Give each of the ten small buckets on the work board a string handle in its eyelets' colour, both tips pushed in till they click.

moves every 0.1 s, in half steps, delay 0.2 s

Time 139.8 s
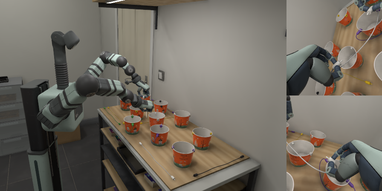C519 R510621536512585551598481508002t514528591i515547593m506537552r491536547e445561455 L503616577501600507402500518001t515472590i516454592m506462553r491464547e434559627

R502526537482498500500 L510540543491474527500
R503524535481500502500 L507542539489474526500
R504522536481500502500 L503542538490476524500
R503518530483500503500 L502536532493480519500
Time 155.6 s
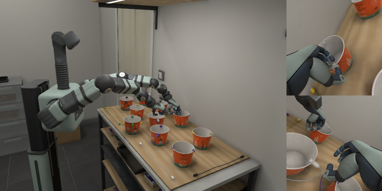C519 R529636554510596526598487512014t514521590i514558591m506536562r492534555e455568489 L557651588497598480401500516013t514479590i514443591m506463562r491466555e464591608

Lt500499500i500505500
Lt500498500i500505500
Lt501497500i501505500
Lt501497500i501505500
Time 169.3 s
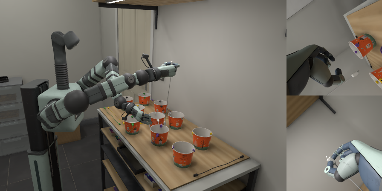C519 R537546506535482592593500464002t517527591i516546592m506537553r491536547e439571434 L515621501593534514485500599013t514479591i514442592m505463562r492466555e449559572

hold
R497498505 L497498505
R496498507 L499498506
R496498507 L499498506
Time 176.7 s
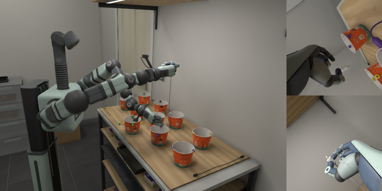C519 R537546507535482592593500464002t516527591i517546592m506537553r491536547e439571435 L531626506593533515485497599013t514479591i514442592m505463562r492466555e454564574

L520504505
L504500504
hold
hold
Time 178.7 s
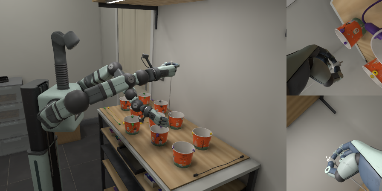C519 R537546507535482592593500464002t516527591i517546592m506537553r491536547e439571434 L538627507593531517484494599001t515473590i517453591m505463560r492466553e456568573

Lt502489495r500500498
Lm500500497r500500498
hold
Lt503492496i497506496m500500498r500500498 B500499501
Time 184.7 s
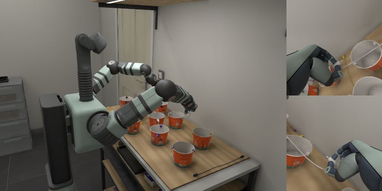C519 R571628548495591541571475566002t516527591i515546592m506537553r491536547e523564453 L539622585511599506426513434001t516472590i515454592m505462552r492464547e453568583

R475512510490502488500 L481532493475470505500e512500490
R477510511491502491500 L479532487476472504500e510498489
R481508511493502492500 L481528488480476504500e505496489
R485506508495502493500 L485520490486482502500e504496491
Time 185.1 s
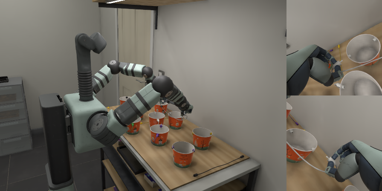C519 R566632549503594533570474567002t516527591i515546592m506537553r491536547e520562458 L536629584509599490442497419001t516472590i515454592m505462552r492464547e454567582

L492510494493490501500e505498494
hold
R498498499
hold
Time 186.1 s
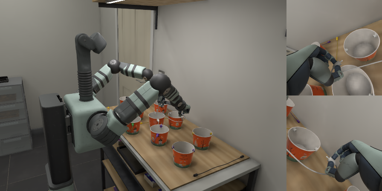C519 R564633551507595530570474567002t516527591i515546592m506537553r491536547e518560462 L534633583509598482451489413001t516472590i515454592m505462552r492464547e454566580

Rt501517490i504485489 Lt501483491
hold
hold
hold
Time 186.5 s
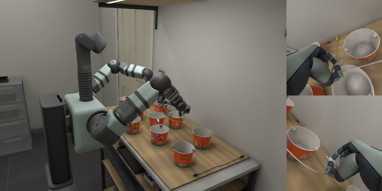C519 R565633550507595530570474567002t515527591i515546592m506537553r491536547e518560462 L534633583509598482451489413001t516472591i515454592m505462552r492464547e454566580

hold
hold
R507508513 L505512512498508499500
R515520528502502501500 L515524528495518497500
R522532540501504503500 L526536542494524495500
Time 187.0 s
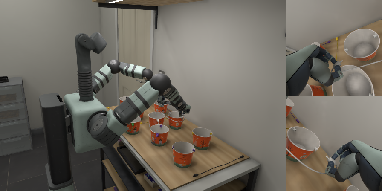C519 R565633551507595530570474567002t515527591i515546592m506537553r491536547e518560462 L534633583509598482451489414001t516472591i515454592m505462552r492464547e454566580

R526536547501504503500 L529542546494526495500
R524542541502504501500 L528548539496524496500
R519546534 L525550530496520494500
R513542527503502499500 L521542520
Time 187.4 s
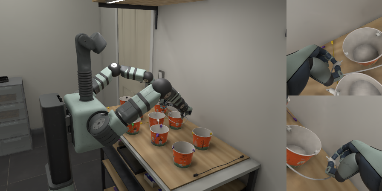C519 R570640559506595531572475565002t515527591i515546592m506537553r491536547e521567470 L539642591508597476436486424001t516472591i515454592m505462552r492464547e454572586

R507530521 L519530512
R504514511 L512514504500500500500
R499504502
hold
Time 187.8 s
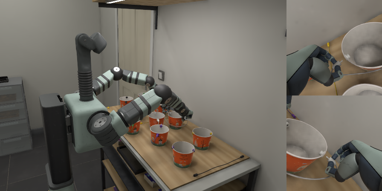C519 R573648565506595532572474564002t515527591i515546592m506537553r491536547e522576477 L544650596508596474431487429001t516472591i515454592m505462552r492464547e456579588

hold
L496498498
hold
R501498498
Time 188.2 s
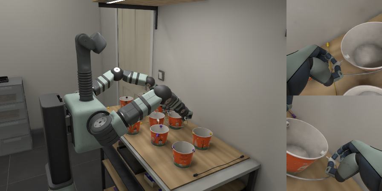C519 R573648566506595532572474564002t515527591i515546592m506537553r491536547e522577478 L544650595508596474431487429001t516472591i515454592m505462552r492464547e457579588

hold
hold
R497498496
hold
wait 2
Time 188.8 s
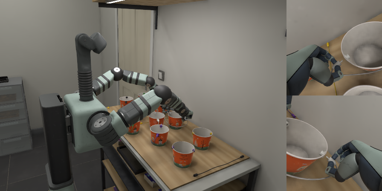C519 R573648566506595532572474564002t515527591i515546592m506537553r491536547e522577478 L544650596508596474431487429001t516472591i515454592m505462552r492464547e457579588

hold
R496498500 L503498495
R495498502502500501500 L504498491
R494498504 L505498489
R494500504 L504498491
R491498504 L504498491
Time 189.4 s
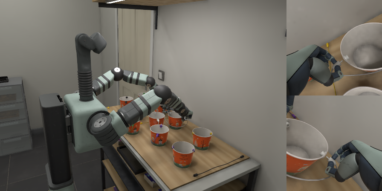C519 R573648566506595532572474564002t515527591i515546592m506537553r491536547e522577478 L545650595508596474431487429001t516472591i515454592m505462552r492464547e458579587

R490498506 L504498491
R491498504 L504498491
L502498492499502497500
hold
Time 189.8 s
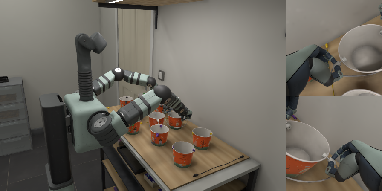C519 R572648567506594532573474563002t515527591i515546592m506537553r491536547e522577479 L546650594508596474431487428001t515472591i515454592m505462552r492464547e459579586

hold
R494500504490500511500 L502500492510500489500
R493500505484500519500 L503500490517500484500
R490500506495498506500 L502498492504500496500
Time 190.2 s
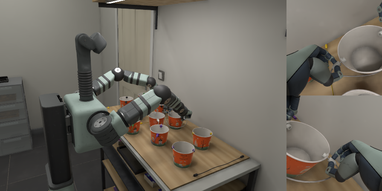C519 R572648567506594532573474563002t515528591i515546592m506537553r491536547e522577479 L546650594509596474431487429001t515472591i515454592m505462552r492464547e458579587

R488500505512498486500 L504500493487502513500
R490500502522498475500 L507500490478502522500
R490500502522498478500 L506500487479502523500
R492500503506500496500 L503500490495500506500
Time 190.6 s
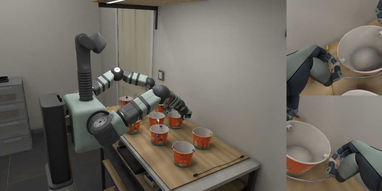C519 R571648568504595530573477564001t514528590i515547592m506537553r491536547e521578480 L546650594510597476431490428001t515472590i515454592m505462552r492464547e458579586

R491500504489500512500 L500498491511500488500
R490498506488500514500 L497498492512500486500
R491500504495498506500 L499498493506502492500
hold
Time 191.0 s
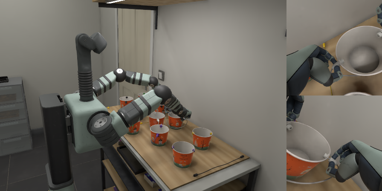C519 R572648568509593535572470562001t514528590i515547592m506537553r491536547e522577479 L547650593506596472432483429001t514472590i515454592m505462552r492464547e461580585

R493500501
L502500492500500500500
hold
R492500503501500498500 L501500494497500501500
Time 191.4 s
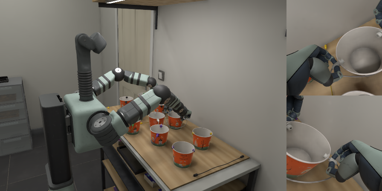C519 R571648568506594532573474563001t513528590i515547592m506537553r491536547e521577480 L547650593509596474431487429001t514472590i515454592m505462552r492464547e459579586

R492500503510500489500 L503500495490500511500
R489500504519500480500 L504500493485502517500
R490500502523500476500 L503500490496502504500
R489500504522500478500 L504500488510500489500
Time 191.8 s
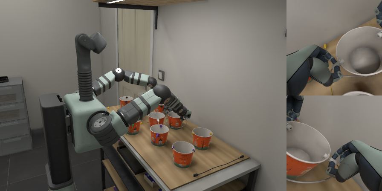C519 R571648568508594533573472563001t513528590i515547592m506537553r491536547e522577479 L547650593508596473431485429001t514472590i515454592m505462552r492464547e461580585

R488500505507498495500 L501500489504500497500
R489500508488498514500 L503500490490502511500
R493500510478498525500 L505500489496502503500e513514493
R491500509477500529500 L505500487510502489500e492506512
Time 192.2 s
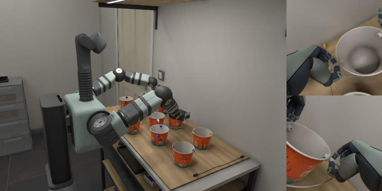C519 R571648568521587545568454557001t513528590i515547592m506537553r491536547e523578478 L547650593505596471432482429001t514472590i515454592m505462552r492464547e461580584

R489498508477500529500 L502500487502502496500
R487498507478498525500 L503500490488502510500
R490500506495498506500 L505500489497500501500
R489500504511498488500 L505498487513500487500
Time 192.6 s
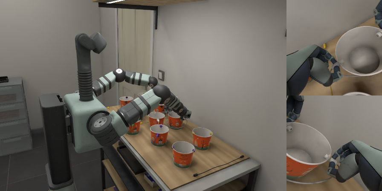C519 R571649568504595531574477563001t512528590i515547592m506537553r491536547e521578481 L547650593505596471432482429001t513472590i515454592m505462552r492464547e461581584

R487500503513498487500e508506488 L500498487512502486500
hold
R490500506t505515492i504484488 L503500490501502498500
hold
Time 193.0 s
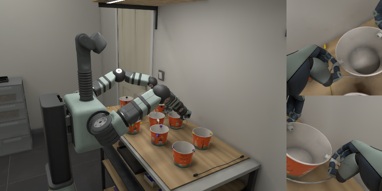C519 R571648568506595532574474563001t512529590i515547592m506537553r491536547e521578480 L547650593508596474431486429001t513471590i515454592m505462552r492464547e460581586

L504498488
R488500505503498499500 L504498488499500502500
R488500505510498489500 L503500490490500511500
R487500504519498480500 L504500491485502517500
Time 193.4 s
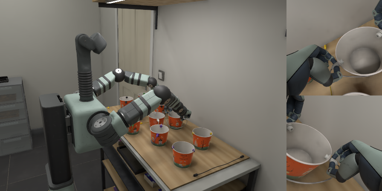C519 R571649568506594532574474563001t512528590i515547592m506537553r491536547e522578480 L547650593508596474431487429001t513471590i515454592m505462552r492464547e460581586

R487500504524500474500 L504500488496502503500
R488500505522500478500 L503498486510502489500
R488500505506498496500 L501500489502502496500
R490500506488498514500 L503500490488502510500
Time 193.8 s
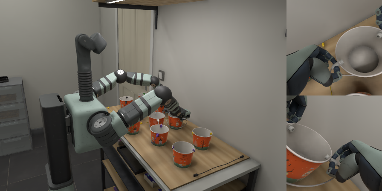C519 R571648568515590541570461560001t512528590i515546592m506537553r491536547e523578478 L548650593501595468433477430001t513472590i515454592m505462552r492464547e463582583

R492500507478500525500 L504500491496500503500t505484492
R492500507477500529500 L504498488510500489500
R490498506477498529500 L501500489502502496500
R490498506479498523500 L503500490491502509500
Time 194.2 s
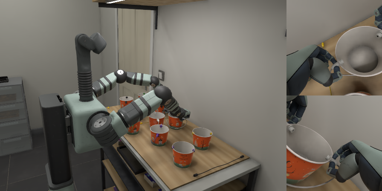C519 R571649569513591539571464560001t512528590i515546592m506537553r491536547e522578478 L548650592502595469432478429001t513472590i515454592m505462552r492464547e463582583

R491500504495498506500 L504500491497502501500
R489502504510498489500 L504498488511502488500
R487500503512498486500 L500498487512500486500
hold
